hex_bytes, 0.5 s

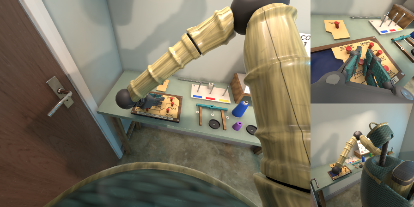R 22 509 488, 63 57 53, 64 0 -77, 14. Camera 1361, 0 74 67, 100 0 0

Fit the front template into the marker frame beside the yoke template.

7F380080E7FB809800C11
